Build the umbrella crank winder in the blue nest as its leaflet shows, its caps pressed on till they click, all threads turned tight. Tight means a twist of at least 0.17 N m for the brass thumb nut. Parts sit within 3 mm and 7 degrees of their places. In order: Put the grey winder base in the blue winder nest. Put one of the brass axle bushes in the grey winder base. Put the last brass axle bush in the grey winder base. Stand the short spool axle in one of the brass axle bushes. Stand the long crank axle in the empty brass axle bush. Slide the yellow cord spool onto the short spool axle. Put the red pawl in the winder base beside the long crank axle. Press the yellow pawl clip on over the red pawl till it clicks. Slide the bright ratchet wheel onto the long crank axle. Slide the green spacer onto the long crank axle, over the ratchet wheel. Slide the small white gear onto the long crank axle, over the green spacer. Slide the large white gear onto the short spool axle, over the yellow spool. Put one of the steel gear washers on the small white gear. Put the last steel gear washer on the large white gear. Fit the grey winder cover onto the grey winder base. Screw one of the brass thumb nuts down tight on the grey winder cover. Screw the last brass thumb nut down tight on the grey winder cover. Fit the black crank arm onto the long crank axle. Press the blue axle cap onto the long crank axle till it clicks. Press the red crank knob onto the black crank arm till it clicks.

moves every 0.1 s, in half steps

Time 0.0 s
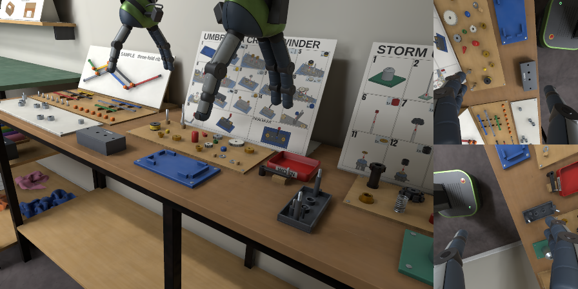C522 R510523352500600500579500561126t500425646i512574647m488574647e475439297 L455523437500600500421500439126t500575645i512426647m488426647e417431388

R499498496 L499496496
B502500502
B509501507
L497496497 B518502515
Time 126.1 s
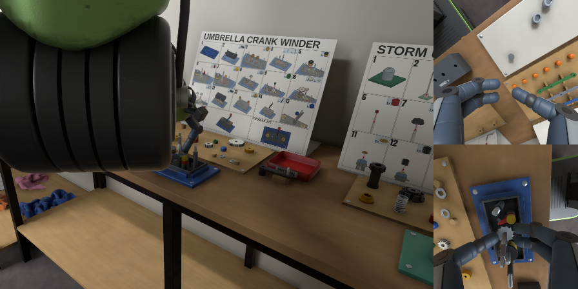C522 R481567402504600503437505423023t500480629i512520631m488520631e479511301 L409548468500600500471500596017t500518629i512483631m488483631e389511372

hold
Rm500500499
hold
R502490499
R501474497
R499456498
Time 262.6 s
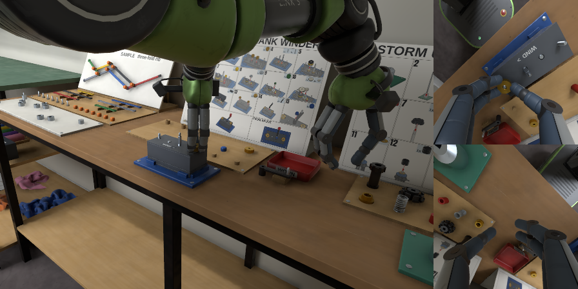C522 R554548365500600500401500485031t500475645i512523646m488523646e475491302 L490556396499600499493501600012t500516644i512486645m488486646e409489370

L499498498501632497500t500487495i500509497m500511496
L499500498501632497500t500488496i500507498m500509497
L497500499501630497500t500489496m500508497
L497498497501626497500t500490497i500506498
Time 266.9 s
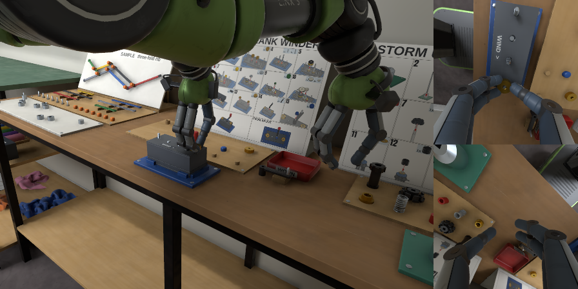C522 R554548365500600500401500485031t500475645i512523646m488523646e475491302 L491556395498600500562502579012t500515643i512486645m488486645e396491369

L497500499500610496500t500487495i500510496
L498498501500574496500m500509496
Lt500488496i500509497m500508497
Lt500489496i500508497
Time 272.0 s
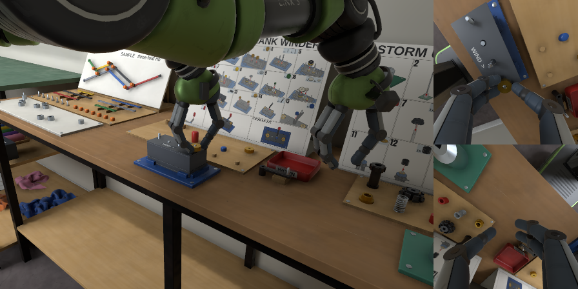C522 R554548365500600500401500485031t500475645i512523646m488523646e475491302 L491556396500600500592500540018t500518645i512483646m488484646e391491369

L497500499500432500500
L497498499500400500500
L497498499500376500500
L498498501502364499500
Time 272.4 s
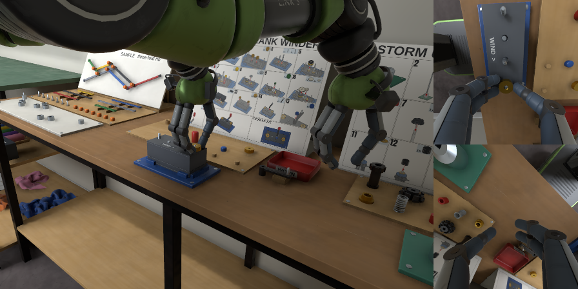C522 R554548365500600500401500485031t500475645i512523646m488523646e475491302 L490556395499600499561501579021t500520645i512482646m488482646e395491369

L500498500502356499500
L500498500503354501500
L498498501501354502500
L497498499501370502500t500499499
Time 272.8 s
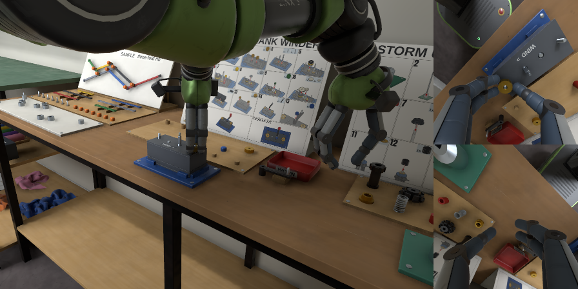C522 R554548365500600500401500485031t500475645i512523646m488523646e475491302 L490556396500600499478501598021t500520645i512482646m488482646e409489370

L497498499501414502500
L497498499501458502500t500500501i500499500m500498500
Lt500501501
hold
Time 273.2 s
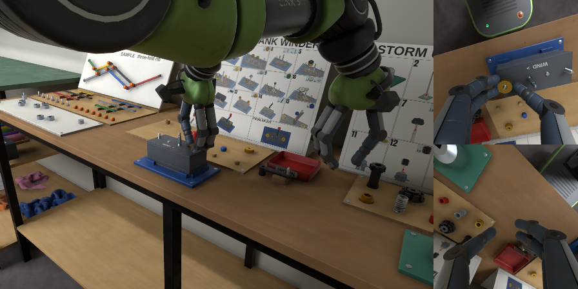C522 R554548365500600500401500485031t500475645i512523646m488523646e475491302 L490556396500600500443500582022t500520645i512481646m488481646e415487371

Lt500501500i500499500
Lt500496501i500504501m500504501
hold
L498498501500502500500t500496500m500504500
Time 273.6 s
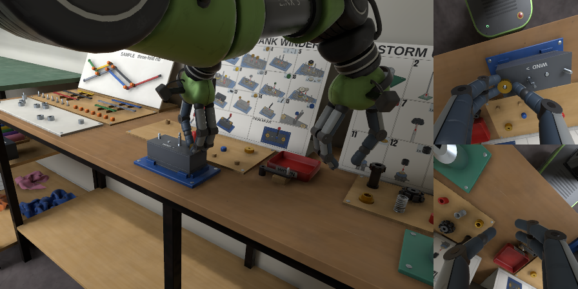C522 R554548365500600500401500485031t500475645i512523646m488523646e475491302 L490556396500600500443500582018t500518646i512483647m488483647e415487371

Lt500496498i500502499
L499500498499504498500t500488494i500508496m500508496
Lt500482491i500514494m500514494
L499498498500508500500t500482491i500514494m500514494
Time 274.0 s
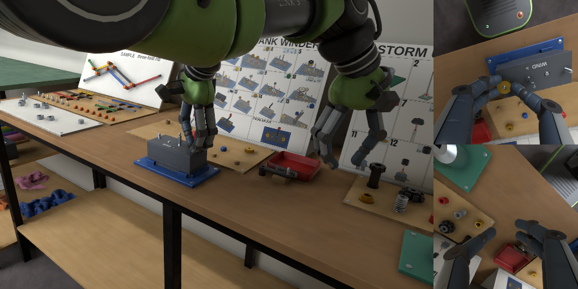C522 R554548365500600500401500485031t500475645i512523646m488523646e475491302 L490556396500600500445500584014t500516644i512485646m488484646e415487371

L500498500500524500500t500478489i500517492m500518492
L500498500500546500500t500475487i500519491m500521491
L499498498500576500500
L499496498500598500500t500475487i500519492m500521491
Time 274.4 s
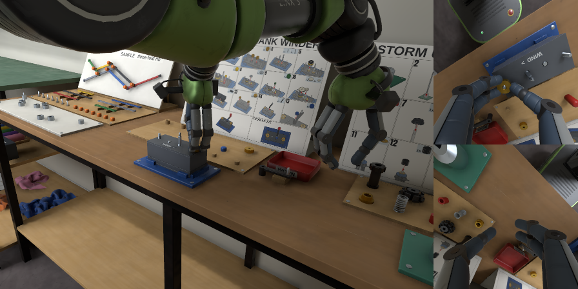C522 R554548365500600500401500485031t500475645i512523646m488523646e475491302 L490557396499600499474501596011t500515644i512486645m488486645e411488371

L499496498500612500500
L499498498501616497500m500519491
L499498498501618497500i500520491
L497498499501606497500
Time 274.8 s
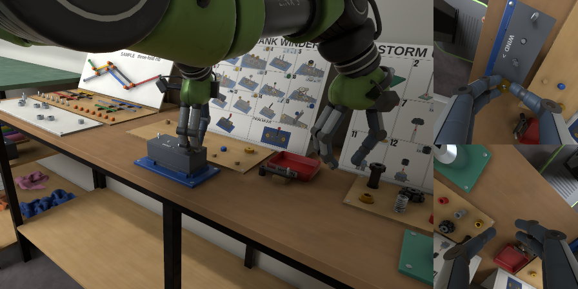C522 R554548365500600500401500485031t500475645i512523646m488523646e475491302 L491556396499600499541501591011t500514643i512485646m488487645e400490370

L497498499501570497500t500477489m500518492
L497498499501534497500
hold
L498498501500504500500
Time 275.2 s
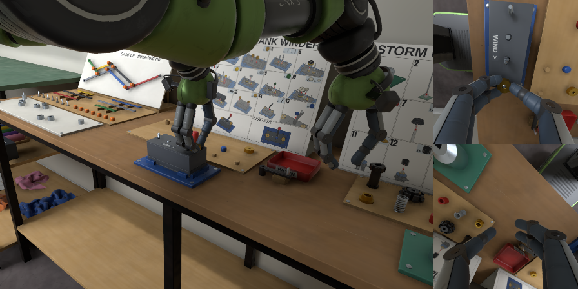C522 R554548365500600500401500485031t500475645i512523646m488523646e475491302 L491556396500600500560500580011t500514643i512485646m488487645e395491369

hold
Lt500478489i500520491m500517492
L497498499
L497498499500510500500
L497498499500536500500
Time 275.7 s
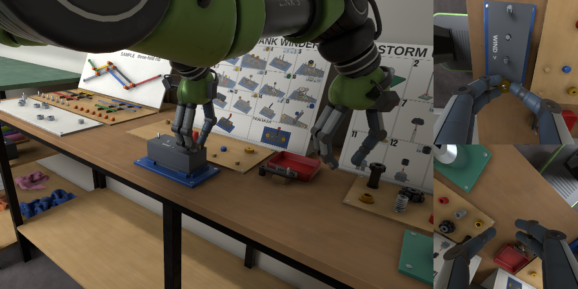C522 R554548365500600500401500485031t500475645i512523646m488523646e475491302 L491556396499600500561501579011t500514643i512485646m488487645e395491369

L497498499500554500500
L497498499501544497500
L497498499501524497500t500479490m500516493
hold
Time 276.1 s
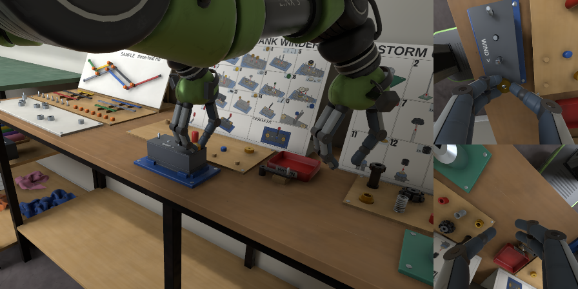C522 R554548365500600500401500485031t500475645i512523646m488523646e475491302 L491556396500600500578500562011t500514643i512485646m488487645e393491369

hold
hold
L497500499500530500500
L497498499500556500500
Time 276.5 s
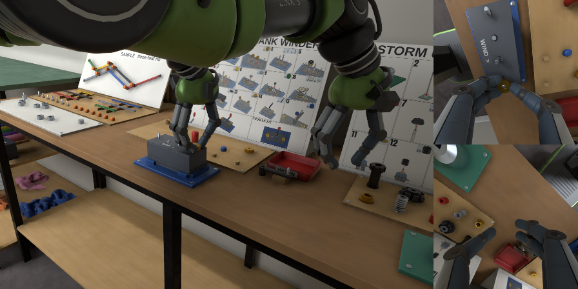C522 R554548365500600500401500485031t500475645i512523646m488523646e475491302 L491556395500600500581500558011t500514644i512485646m488487645e392491369

L497498499500552500500
Lm500515493
hold
hold
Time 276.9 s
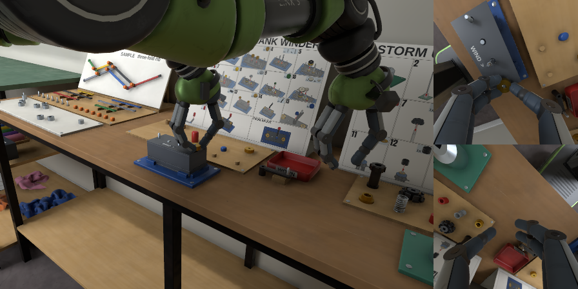C522 R554548365500600500401500485031t500475645i512523646m488523646e475491302 L491556395499600500592500540011t500514644i512485646m488488645e391491369

hold
Lt500484493i500516493m500511495
L496500500500500500500t500494498i500506498m500504499
L496500500500498500500t500501500i500499500m500499500
L496500500500492500500t500502500i500498500m500498500
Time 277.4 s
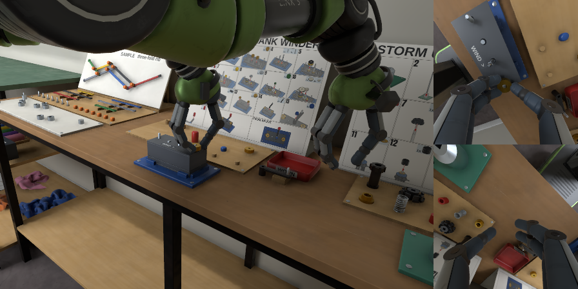C522 R554548365500600500401500485031t500475645i512523646m488523646e475491302 L491556395500600500591500541015t500517644i512483646m488487646e391491369

L496500500500460500500t500502500i500497500m500497500
L496498500500422500500
L497498499500390500500t500500499
L498498501502372499500
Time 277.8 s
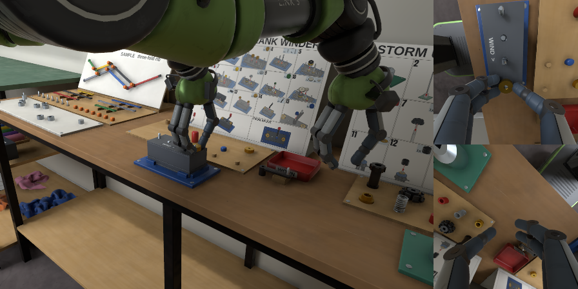C522 R554548365500600500401500485031t500475645i512523646m488523646e475491302 L490556395499600499563501578020t500520644i512481646m488484646e394491369

L498498501502364499500
L498498501502360499500t500498499
L500496500503388501500
L500496500503434501500
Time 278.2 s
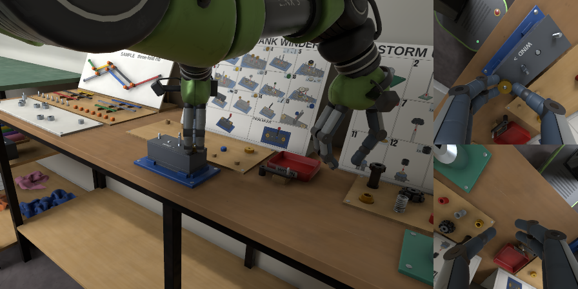C522 R554548365500600500401500485031t500475645i512523646m488523646e475491302 L490556396500600500493500600019t500519643i512481646m488484646e405489370

Lt500498500
hold
hold
Lt500502501i500499501m500499501
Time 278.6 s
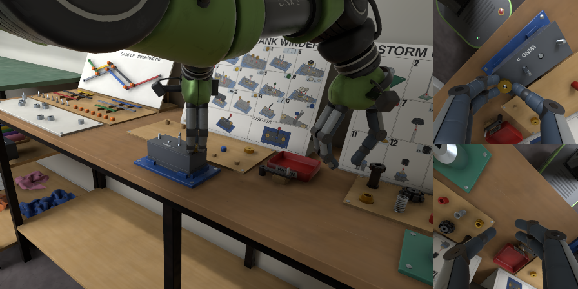C522 R554548365500600500401500485031t500475645i512523646m488523646e475491302 L490556396500600500487500599020t500519644i512481646m488483646e407489370

Lt500504502i500503501m500498501
L497500499
L497500499500502500500i500505500
Lt500489496i500507497m500509497
L498500501500504500500t500478490i500515493m500518493
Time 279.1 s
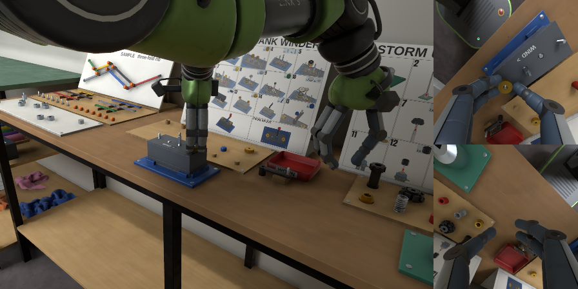C522 R554548365500600500401500485031t500475645i512523646m488523646e475491302 L490556396500600500488500599016t500518644i512485646m488485646e407489370

L498498501500506500500t500470485i500521490m500524490
L500498500500522500500t500479490i500516493m500517493
L499496498500536500500t500481491i500514494m500518493
L499496498500534500500t500479490i500516493m500520492
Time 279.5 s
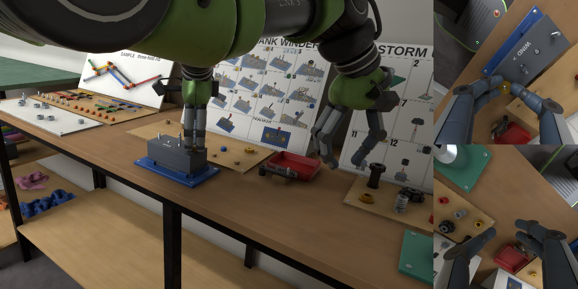C522 R554548365500600500401500485031t500475645i512523646m488523646e475491302 L490556396499600500502500600012t500516643i512487645m488486645e406489370

Li500515493m500518492
Lt500484493i500512495m500514494
hold
Lt500481491i500514494m500516493
L497498499500504500500t500477489i500518492m500519491
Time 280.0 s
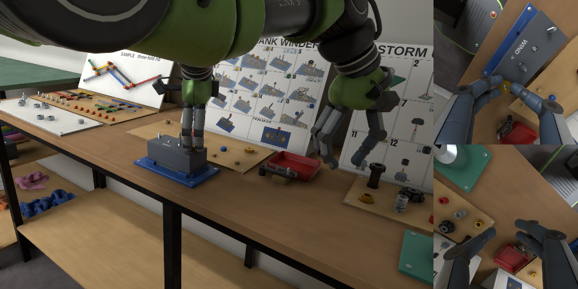C522 R554548365500600500401500485031t500475645i512523646m488523646e475491302 L490556396499600500508500600012t500516643i512487645m488487645e404490370

L497498499500530500500t500476488i500519492m500520491
L497498499499552498500t500479490i500517493m500518492
L497498499499548498500t500477488i500519491m500520491
L497498499502528499500i500520490m500519491
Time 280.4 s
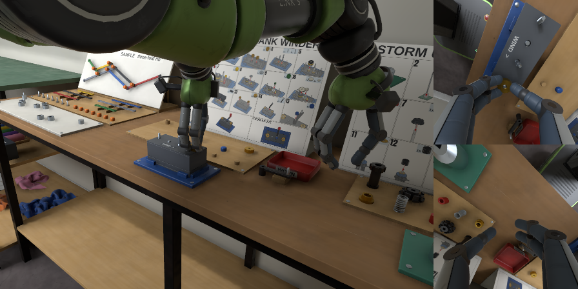C522 R554548365500600500401500485031t500475645i512523646m488523646e475491302 L491556396499600499529501596011t500515643i512486646m488488645e400490370

hold
Li500521490
hold
L496498500500506500500
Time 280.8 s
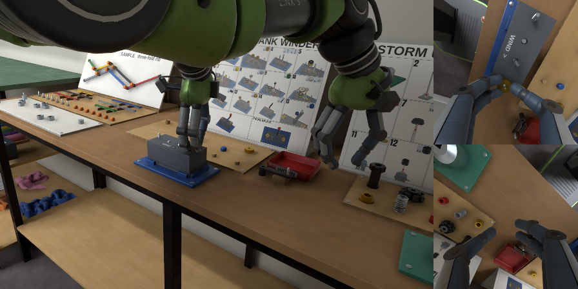C522 R554548365500600500401500485031t500475645i512523646m488523646e475491302 L491556396499600500533500594011t500515643i512486646m488488645e400490369

L497498499500530500500
L497500499500554500500
L498498501499550498500
hold
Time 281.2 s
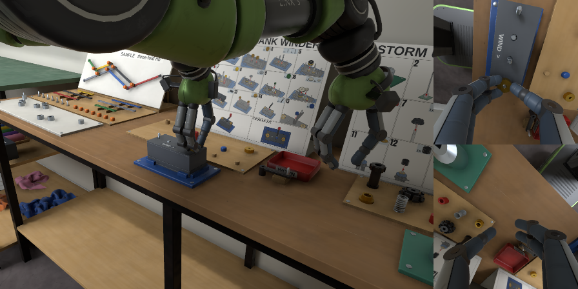C522 R554548365500600500401500485031t500475645i512523646m488523646e475491302 L491556396499600500554501584011t500515643i512485646m488489645e397491369

hold
hold
hold
L496500500500530500500i500523489m500516492
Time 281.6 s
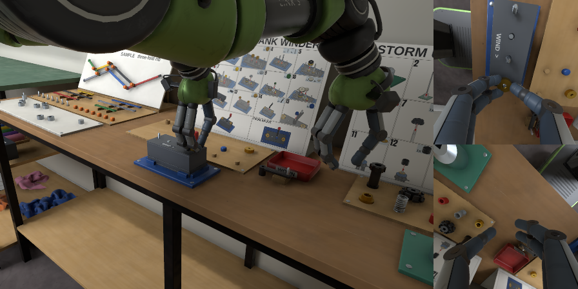C522 R554548365500600500401500485031t500475645i512523646m488523646e475491302 L491556395500600499557501582011t500515643i512485646m488490645e396491369

L497500499500554500500
L496500500502552499500
Li500525488m500511494
L495500502
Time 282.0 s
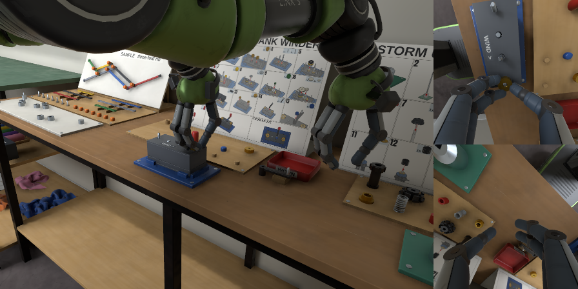C522 R554548365500600501401500485031t500475645i512523646m488523646e475491302 L491556395500600500575500566008t500515643i512484646m488495643e393491369

Lt500478489m500508496
hold
R497498503 Lt500483493i500520492m500505498
R489502516500494500500 Lt500494498i500507498m500502499
R481506532500486500500 Lt500501500i500499500m500499500
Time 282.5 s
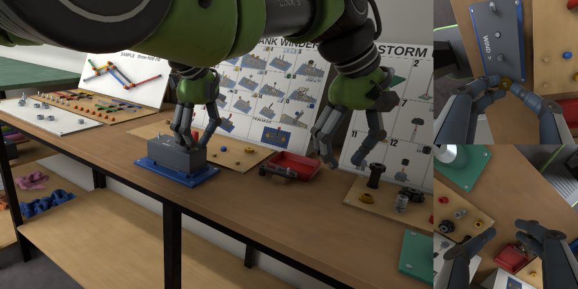C522 R554548366500600500401500484031t500475645i512523646m488523646e475491302 L491556395500600500576500566009t500515643i512483646m488494643e393491369

R469512558500476500500 Lt500502500i500498500m500498500
R457516580500468500500 Lt500502500i500498500
R449518597500462500500
R445522603500458500500 L494498501
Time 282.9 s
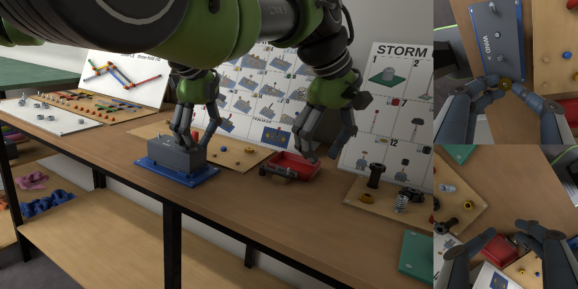C522 R548551378500600500405500468031t500475645i512523646m488523646e478491305 L491556395500600500576500565014t500518643i512481646m488493643e393491369

R446522605500456500500 L494486501m500498499
R444522606500456500500 L493470503500498500500
R446520605502456499500 L485452511500490500500m500498500
R444520606503456501500 L473444523500480500500
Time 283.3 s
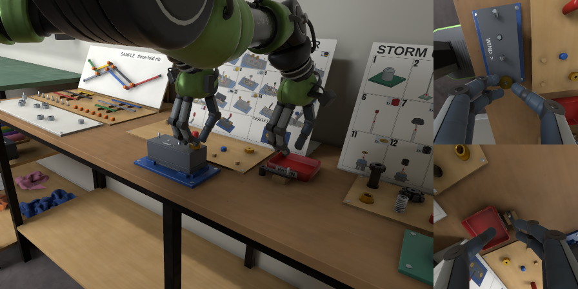C522 R539555397501600499417500444031t500475645i512523646m488523646e482491312 L490552396500600500575500567015t500518643i512481646m488491643e392491369

R446522605503456501500 L450458544500470500500t500499500m500494501
R446522605503458501500 L426478565500464500500t500501501i500499500m500492502
R449522601501458502500 L410492579500462500500t500503502i500499501m500491503
R450520594501462502500 L406498583501462502500m500493503
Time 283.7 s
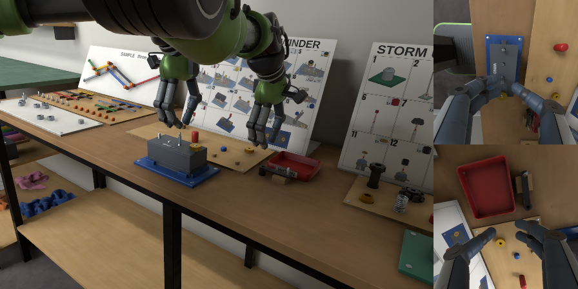C522 R530559415500600500435500424031t500475645i512523646m488523646e486489323 L479547406500600500560500580019t500519644i512480646m488484644e386491368

R459514575502468499500 L406498585501464502500t500503501
R471510552502478499500 L406498585501464502500
R484504529 L404500584501462502500
R492500512501494502500 L404498584501462502500m500499500
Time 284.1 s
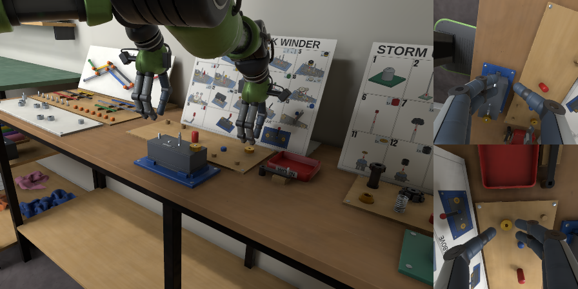C522 R524562427501600500447500415031t500475645i512523646m488523646e487487332 L463547421500600499541501591024t500522645i512480647m488480646e380491364

L404500584503462501500i500499500
L406498585503464501500
L406500585503462501500
L406500585501462502500
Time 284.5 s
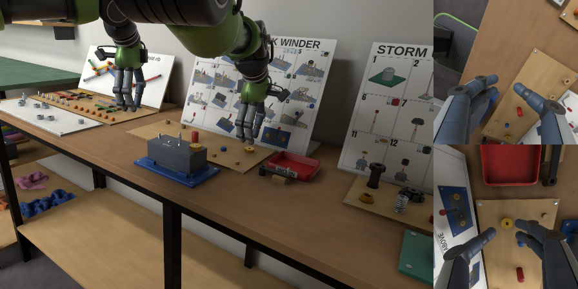C522 R524562427500600500448500415031t500475645i512523646m488523646e487487332 L447547436500600499519501598025t500522645i512479647m488480646e380490361

L405500586501462502500
L405498586501464502500
L406498585503464501500
L413498580503466501500
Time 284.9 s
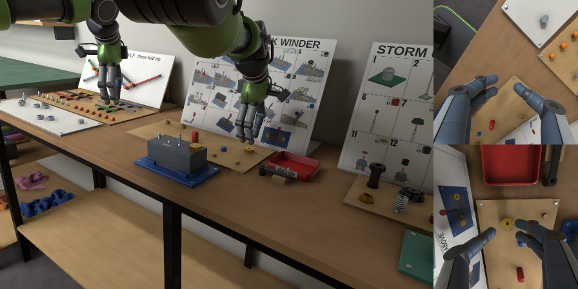C522 R524562427500600500448500415031t500475645i512523646m488523646e487487332 L430547451500600499497501600025t500522645i512479647m488480646e383491362

L428502565503470501500
L449504547501478502500
L470506526501486502500
hold
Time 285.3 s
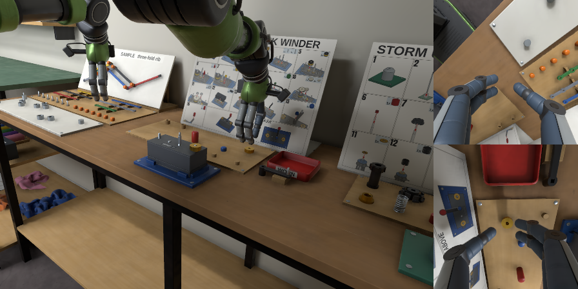C522 R524562427500600500448500415031t500475645i512523646m488523646e487487332 L420547461500600499482501598025t500522645i512479647m488480646e386491365

hold
hold
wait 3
R501500497 L502498499
R503500497
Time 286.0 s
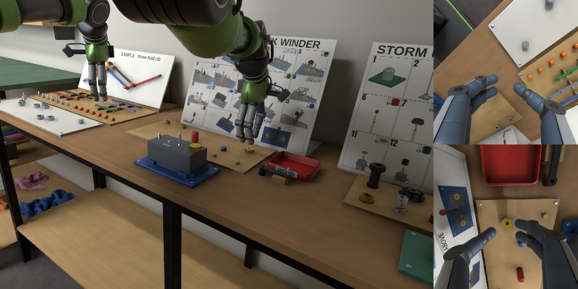C522 R524562427500600500448500415031t500475645i512523646m488523646e487487332 L419548461500600499481501598025t500522645i512479647m488480646e386491366

hold
R501498497
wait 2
Lt500503501i500498500m500497501
Lt500516504i500485503m500484504
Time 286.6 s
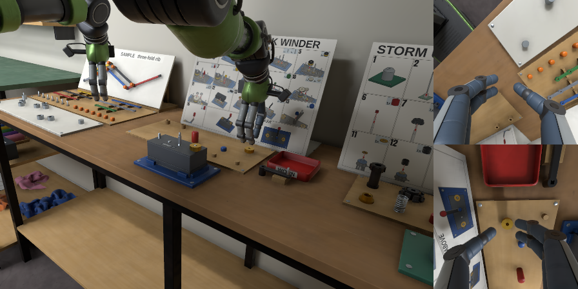C522 R524562427500600500448500415031t500475645i512523646m488523646e488487332 L420548461500600499481501598026t500522645i512479647m488479646e387491366

Lt500534505i500471504m500468505
Lt500545500i500456500m500454500
Lt500536497i500460497m500464497
Lt500524495m500475495
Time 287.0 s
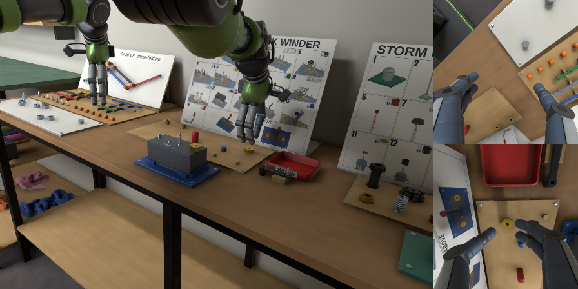C522 R524562427500600500448500415031t500475645i512523646m488523646e488487332 L420548461500600499481501598109t500564649i512439650m488438650e387491366

Lt500511497
hold
hold
R498512496 Lt500492500i500507500m500508500
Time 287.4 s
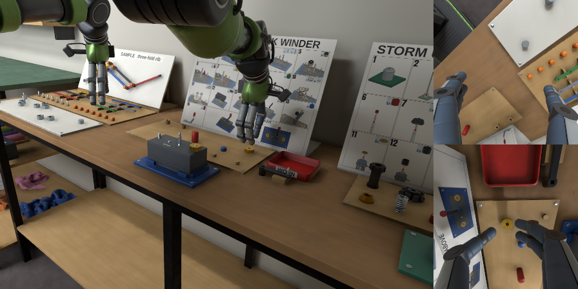C522 R524562427500600500448500415031t500475645i512523646m488523646e488487332 L420548461500600499481501598126t500575646i512427647m488427647e387491366

R497524497 Lt500488500i500511500m500511500
R497536497 Li500511499m500511499
R498536496 Lt500490499i500510499m500510499
R498530496 Lt500490499i500510499m500511499
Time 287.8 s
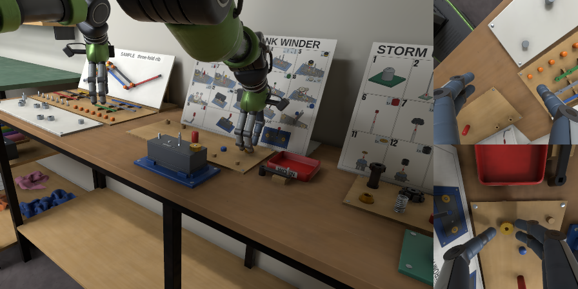C522 R524568427500600500448500415031t500475645i512523646m488523646e488486333 L420548461500600499481501598102t500561646i512441647m488441647e387491366

R499522498502500499500 Lt500489500i500511500m500512500
Lt500488500i500512500m500513500
Lt500488498i500512497m500513496
Lt500488494i500512493m500512491
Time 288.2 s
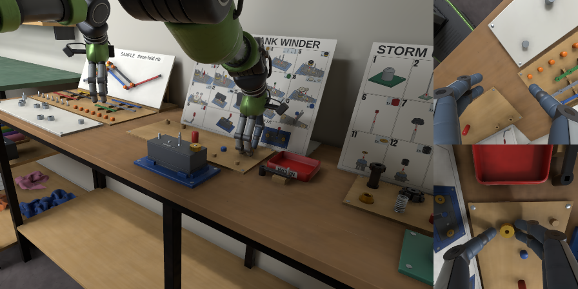C522 R524569427500600500448500415031t500475645i512523646m488523646e488486334 L420548461500600499481501598073t500546645i512456645m488457645e387491366

Lt500487488i500513487m500514485
Rm500500501 Lt500487486i500512487m500511488
Ri500500501 Lt500489490i500511491m500511493
Rt500500501 Lt500490494i500510495m500510497
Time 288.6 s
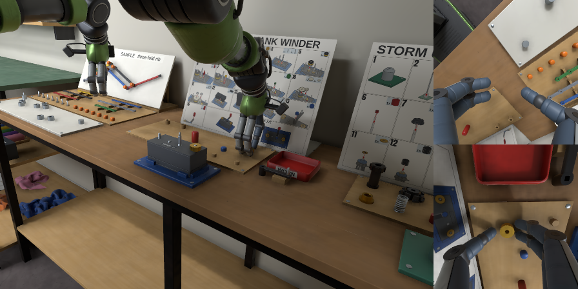C522 R524569427500600500448500415031t500475645i512523646m488523647e488486334 L420548461500600499481501598043t500531631i512471632m488472631e387491366

Lt500491498i500509499m500506499
Lt500494499i500506499m500506499
Lt500495500i500505500m500505500
Rt500504500i500496500m500496500 Lt500499500i500501500m500501500
